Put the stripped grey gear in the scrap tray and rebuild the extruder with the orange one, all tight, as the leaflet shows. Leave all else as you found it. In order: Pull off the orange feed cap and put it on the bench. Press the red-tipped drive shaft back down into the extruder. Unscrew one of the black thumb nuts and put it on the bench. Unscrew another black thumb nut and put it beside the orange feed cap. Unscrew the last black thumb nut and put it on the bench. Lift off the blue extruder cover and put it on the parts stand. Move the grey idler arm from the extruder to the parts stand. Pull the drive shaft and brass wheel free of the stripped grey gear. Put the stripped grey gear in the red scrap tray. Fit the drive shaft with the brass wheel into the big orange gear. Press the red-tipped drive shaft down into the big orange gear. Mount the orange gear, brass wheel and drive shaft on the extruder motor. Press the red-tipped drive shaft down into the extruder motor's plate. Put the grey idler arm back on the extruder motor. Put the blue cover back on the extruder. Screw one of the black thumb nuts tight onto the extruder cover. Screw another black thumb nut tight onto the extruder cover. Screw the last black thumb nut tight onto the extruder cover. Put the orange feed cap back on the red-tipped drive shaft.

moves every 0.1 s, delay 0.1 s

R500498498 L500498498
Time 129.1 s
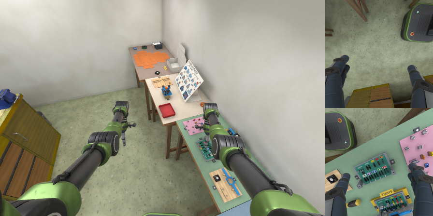C548 R573716368500600500505500600126t500425646i512574647m488574647e563630305 L434716374500600500495500400126t500575645i512426647m488426647e439630310 E502547

R500496498e500493504 L500496498e500493504
R500491498e500488504 L500491498e500488504
R500487497e500484503 L500487497e500484503
R500488497e500484504 L500488497e500484504
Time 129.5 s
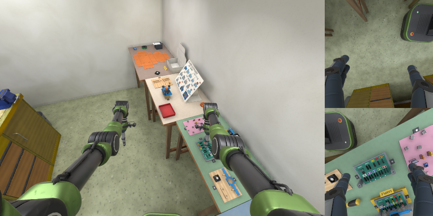C548 R573716368500600500505500600126t500425646i512574647m488574647e563630305 L434716374500600500495500400126t500575645i512426647m488426647e439630310 E502547

Re500488504 Le500488504
hold
hold
L500498498
hold
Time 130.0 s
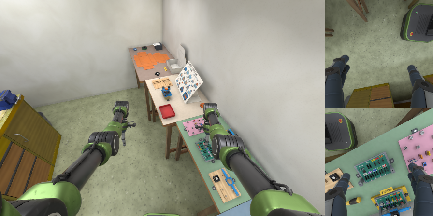C548 R573716368500600500505500600126t500425646i512574647m488574647e563630305 L434716374500600500495500400126t500575645i512426647m488426647e439630310 E502547

hold
R494498500502502499500t500504500i500496500m500496500 L501503497503495499500t500496500i500504500m500504500
R489498502503504499500t500512500i500488500m500488500 L501508497506489499500t500488500i500512500m500512500
R484497504505505498500 L502512497508484498500t500488500i500512500m500512500
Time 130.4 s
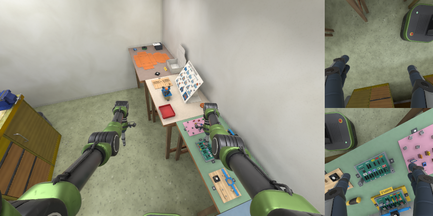C548 R573716368500600500505500600126t500426646i512573647m488573647e563630305 L434716374500600500496500400126t500574646i512427647m488427647e439631310 E502547

R483497505505505498500t500511499i500489499m500489499 L502513497509482497500t500489500i500511500m500511500
R480497506506506498500t500511499i500490499m500490499 L502512497509481497500t500489500i500511500m500511500
R479497507506507499500t500511500i500489500m500489500 L502512497508481496500t500489500i500511500m500511500
R477498506506508499500t500512500i500488500m500488500 L502511497508481496500t500489500i500511500m500511500
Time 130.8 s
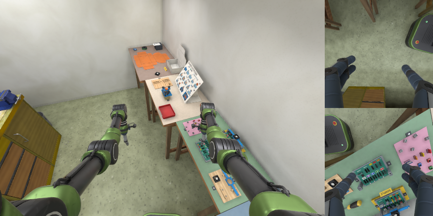C548 R567715371503600505511494599100t500440645i512558647m488558647e560633302 L435721374502600510515509402102t500560646i512441647m488441647e438638303 E502547

R476498506506508499500t500513500i500487500m500487500 L502510496507481496500t500489500i500511500m500511500
R475497507506509499500t500512500i500488500m500488500 L503509495506480496500t500489500i500511500m500511500
R475496506506509499500t500512500i500488500m500488500 L503508495506480495500t500489500i500511500m500511500
R474496505505509500500t500512500i500488500m500488500 L503507495505480495500t500489500i500512500m500512500
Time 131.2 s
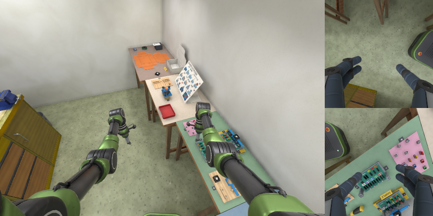C548 R560715374505599512520487597072t500455645i512544646m488544646e556636300 L436724374503598518537516408075t500547646i512455647m488455647e436644296 E502547

R473496504505509500500t500512500i500488500m500488500 L503507494505480494500t500489500i500512500m500512500
R473496504505509500500t500512500i500488500m500488500 L503506494504480494500t500488500i500512500m500512500
R472496503505510501500t500504500i500497500m500497500 L504505493503480494500t500488500i500512500m500512500
R472496502504510501500t500516495i500488497m500488497 L504503493502480494500t500487500i500513500m500513500
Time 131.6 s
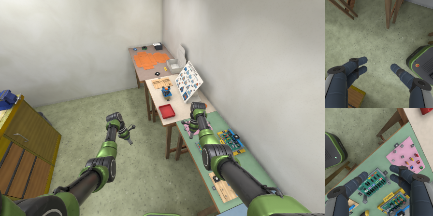C548 R551714376507598517530482594044t500469646i512530647m488530647e553638298 L437727373504597524558517421048t500534646i512468647m488468647e436648289 E502547

R471496501503510501500t500502500i500498500m500498500 L505503492501481493500t500487500i500513500m500513500
R471495500503510501500t500514496i500489498m500489498 L505502492501481492500t500494498i500504499m500504499
R470495499502510502500t500497502i500500501m500500501 L505501492501481492500t500483493i500513495m500513495
R471495498502510502500t500507499i500494499m500494499 L505500491500481491500t500495499i500504499m500504499
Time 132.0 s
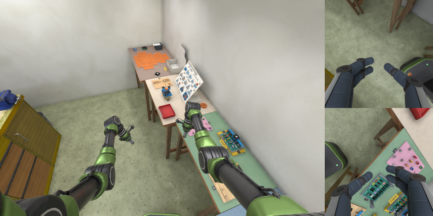C548 R541713378509598520540478589029t500478644i512524646m488524646e549639297 L438728371506596527576513436021t500519646i512481647m488481647e435652284 E502547

R470494498501510503500t500494502i500503501m500503501 L505499490500481491500t500485494i500513496m500513496
R470494496501510503500 L506499490499481491500t500505503i500498502m500498502
R470494495500510503500 L506498490498481490500t500496499i500504499m500504499
R470494494500510503500t500497501 L507497490498482490500t500508504i500495503m500495503
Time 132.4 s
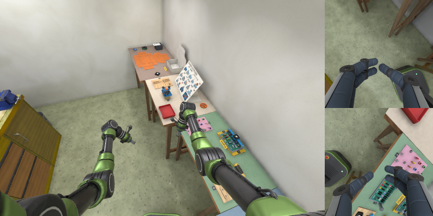C548 R530711377509598520552478582029t500477645i512523646m488523646e545641295 L440729368510596528590504457004t500510642i512489645m488489645e435656276 E502547

R471494494499509503500 L507496489498482489500
R471494493498509503500 L508495489497483489500
R471494492498509503500 L508494488496483488500
R471494492497509503500 L508492489496483488500
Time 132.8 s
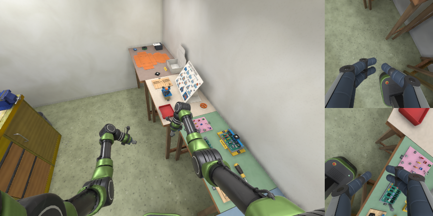C548 R520710376508598518562481576032t500475646i512524646m488524646e542641294 L443727365516595527597491476012t500515645i512486647m488486647e436658270 E502547

R471494491497508502500 L508492488496483487500
R472493490497508502500 L509490488496484487500
R472493489496507503500 L510490487495485487500
R473493488496507503500 L510489488494486486500
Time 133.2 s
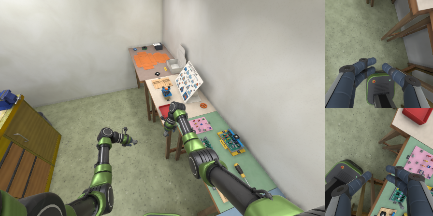C548 R512708373507599514568485571032t500475646i512524646m488524646e539640294 L445725361523594526597478493013t500516645i512486647m488486647e436660265 E502547

R473493487496507503500 L510488488494486486500
R474494488496507502500 L510486488494486485500
R476494488496506502500 L511485487494487485500
R479494489496505502500 L511483487494487484500
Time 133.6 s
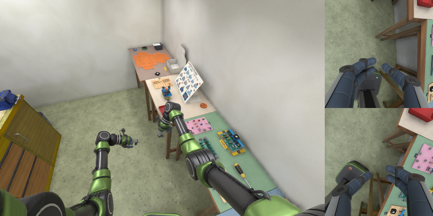C548 R503706370505599509574490566032t500475646i512524646m488524646e536641293 L448721358534591524592463511013t500516645i512486647m488486647e437661260 E502547

R482494489496505502500 L511483487494488484500
R484495490496504502500 L510482487494489484500
R485495491497504502500 L510483488494490485500
R490497493 L507487491496493490500
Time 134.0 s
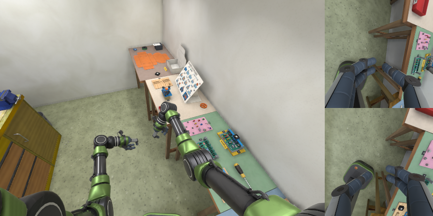C548 R496704367504600504578494562032t500475646i512524646m488524646e534640293 L452716354546586524582449527013t500516645i512486647m488486647e438662254 E502547

L504492495
hold
L501499499500500499500
R501499499
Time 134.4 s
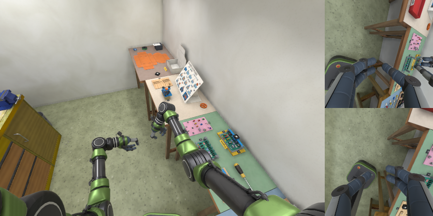C548 R493704365503600503580496560032t500475646i512524646m488524646e533640293 L454713352552582523575443534013t500516645i512486647m488486647e439663252 E502547

hold
L501499499
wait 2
R502498497 L502498498
hold
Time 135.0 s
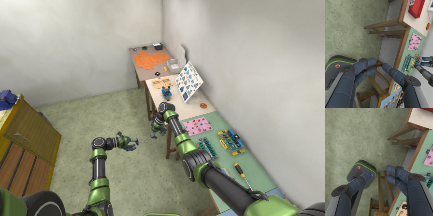C548 R493704365503600503580496560032t500475646i512524646m488524646e533640292 L454713352553582523575442533013t500516645i512486647m488486647e439663252 E502547

hold
hold
hold
B500501499
B501505497
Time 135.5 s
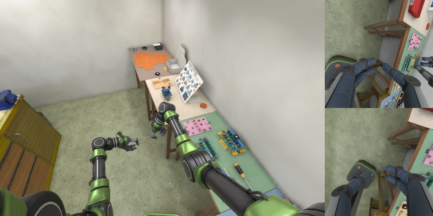C548 R493704365503600503580496560032t500475646i512524646m488524646e534641292 L454712352553582523575442533013t500516645i512486647m488486647e439663252 E502547

B503510493
B505516489
B507521486
B509527482
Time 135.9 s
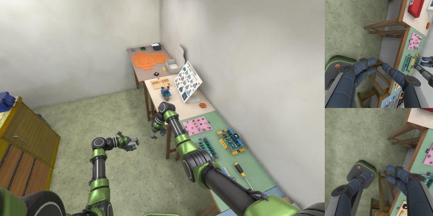C548 R493703365502600503580496560032t500475646i512524646m488524646e532641293 L453712352553582523575442533013t500516645i512486647m488486647e438663252 E502547

B510532479
B512536475
B513540472
L500499498 B515545469
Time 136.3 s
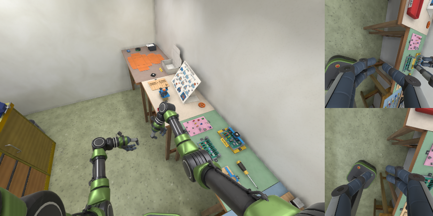C548 R493703365503600503580496560032t500475646i512524646m488524646e532641293 L454712352553582523575442533013t500516645i512486647m488486647e437663253 E502547

B516549467
B518553464
B519556462
B520559460
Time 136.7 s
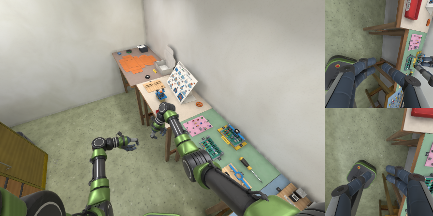C548 R493703365503600503580496560032t500475646i512524646m488524646e531641293 L454712352553582523575442533013t500516645i512486647m488486647e436663254 E502547

B520561458
B521563456
B522565455
B523567454
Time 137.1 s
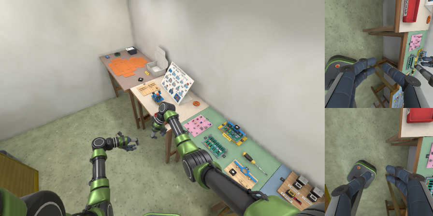C548 R493703365503600503580496560032t500475646i512524646m488524646e531641293 L454712352553582523575442533013t500516645i512486647m488486647e436663254 E502547

B524568453
B524568453
B524568453
B523567454
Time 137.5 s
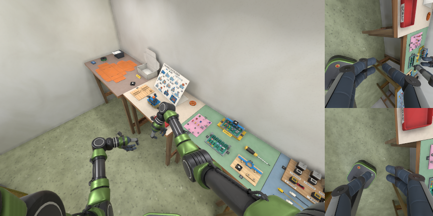C548 R493704365503600503580496560032t500475646i512524646m488524646e532641293 L454713352553582523575442533013t500516645i512486647m488486647e436663254 E502547

B523567454
B522566455
B522564456
B521561457
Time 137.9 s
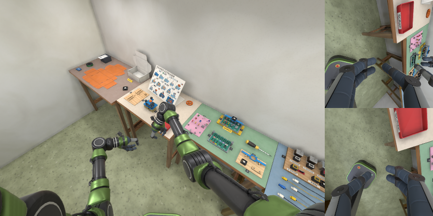C548 R493704365503600503580496560032t500475646i512524646m488524646e534641292 L454712352553582523575442533013t500516645i512486647m488486647e439663252 E502547

B520559459
B519557461
B518553464
B517549466
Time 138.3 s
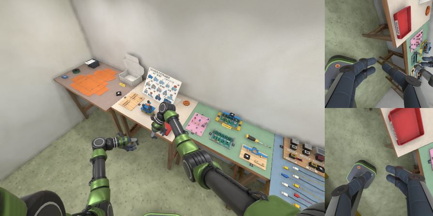C548 R493704365503600503580496560032t500475646i512524646m488524646e534641292 L454713352553582523575442533013t500516645i512486647m488486647e439663252 E502547

B515545469
B513542471
B512537475
B510532478
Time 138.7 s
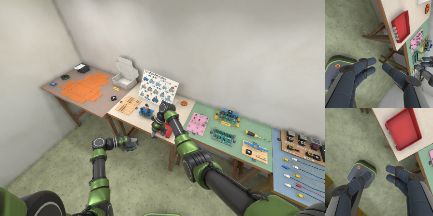C548 R494704365503600502580496560032t500475646i512524646m488524646e533641292 L454713351553582523575442533013t500516645i512486647m488486647e438663252 E502547

B509527482
B507522485
B505517488
B503511492
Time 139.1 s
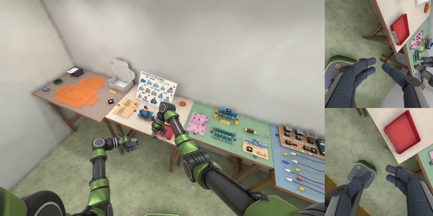C548 R494704365503600503580496560032t500475646i512524646m488524646e534641292 L455713351553582523574442533013t500516645i512486647m488486647e439663251 E502547

B502506496
B501503498
B501505497
B503510494
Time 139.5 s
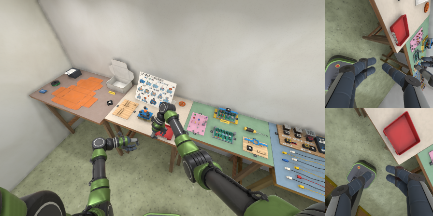C548 R493704365503600503580496560032t500475646i512524646m488524646e534641292 L454712351553582523575442533013t500516645i512486647m488486647e439663251 E502547

B505516490
B506521486
B508526483
B509531480
